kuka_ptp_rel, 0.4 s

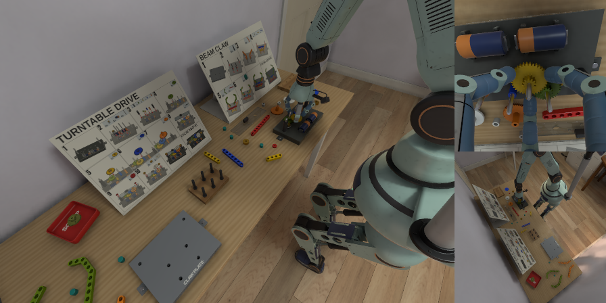R joints 16 20 129 9 21 -77, 328 -105 779, 0 0 -100, 62 79 1, 39, tips 0 -28 146, 24 14 146, -24 13 146. Torso joints 193. Base. Camera 108 572 1355, 44 -48 -76, -79 -62 -6

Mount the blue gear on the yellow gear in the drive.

PTP_REL {A1 0.16, A2 -3.10, A3 -0.03, A4 -1.05, A5 3.11, A6 0.57}
GRIP(43.0)
